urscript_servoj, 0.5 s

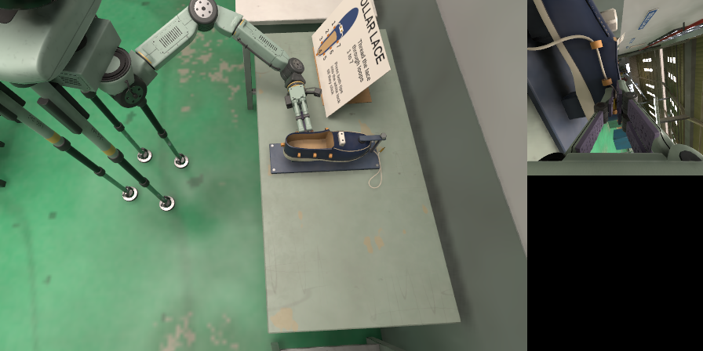R joints -60 104 119 82 -36 59 44, 843 12 124, 35 -94 -1, -21 -9 97, 4. Torso joints 603. Base. Camera 809 -526 1024, -7 35 -93, 98 21 0
servoj([-1.0445, 1.8162, 2.0808, 1.4358, -0.6305, 1.0326, 0.7600])
rq_move(246)
set_torso([0.603])
set_base([0.000, 0.000, 0.0000])

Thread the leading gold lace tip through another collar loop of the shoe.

servoj([-1.0496, 1.8219, 2.0758, 1.4454, -0.6318, 1.0285, 0.7575])
rq_move(214)
